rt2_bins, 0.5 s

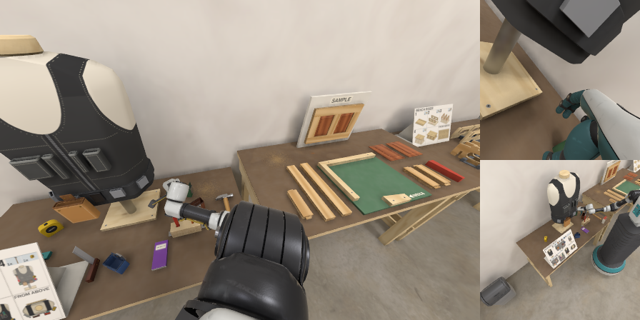R 485 -507 134, 18 -17 -97, 80 -56 24, 63, tips 15 8 125, 24 86 126, 6 86 125, -10 40 66, -22 39 60. Base. Head -75 39. Camera 17 -88 802, 19 -75 -63, -97 -26 1

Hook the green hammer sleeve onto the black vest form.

0 110 76 128 168 113 69 88 128 128 128 128 128 128 128 128 128 128 128 128 128 128 128 128 128 128 128 128
